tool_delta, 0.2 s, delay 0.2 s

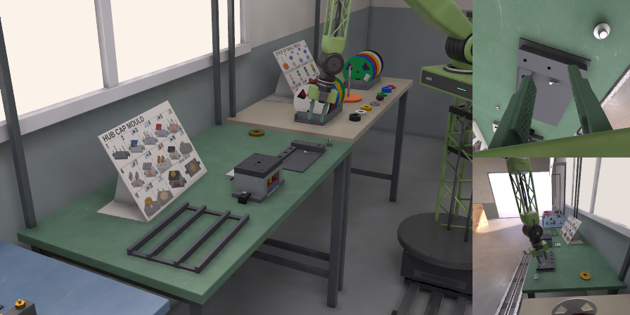R 312 671 2082, -22 97 -5, 97 22 -1, 40. Base. Camera 788, -1 37 93, 100 2 0

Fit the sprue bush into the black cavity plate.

R520535511455497482500 B500500500
